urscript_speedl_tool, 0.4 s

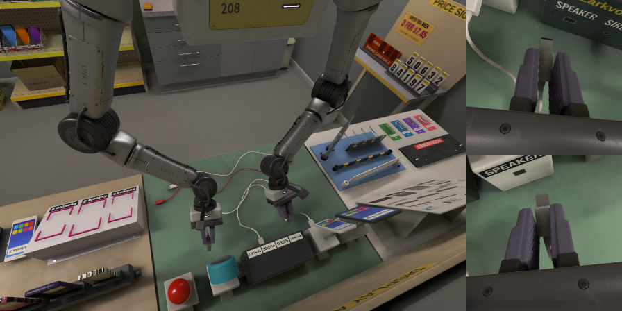R -22 705 184, 12 71 -69, -98 0 -18, 14. L 244 705 275, 34 70 -63, -88 0 -47, 14. Base. Camera 788, 7 81 59, 100 -8 0

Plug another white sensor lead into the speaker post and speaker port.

speedl(in_tool([0.002, -0.037, 0.069, 0.23, 0.00, -0.24]), a=5) # right
rq_move(254) # right
speedl(in_tool([-0.002, 0.042, 0.067, -0.22, -0.01, 0.21]), a=5) # left
rq_move(254) # left
set_base([0.000, 0.000, 0.000])
